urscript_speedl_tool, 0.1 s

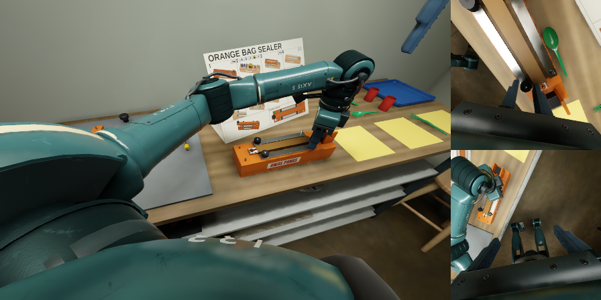R 270 54 198, 0 100 0, 82 0 -57, 110. L 264 348 375, -1 100 0, 48 0 88, 29. Base. Head 34 46. Camera 438, 0 72 70, 100 0 0

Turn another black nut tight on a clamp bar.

speedl(in_tool([0.000, 0.000, 0.000, 0.00, 0.00, 0.00]), a=5) # right
rq_move(0) # right
speedl(in_tool([0.001, 0.000, -0.004, 0.03, -0.02, 0.61]), a=5) # left
rq_move(223) # left
set_base([0.000, 0.000, 0.00])
set_head([0.00, 0.00])
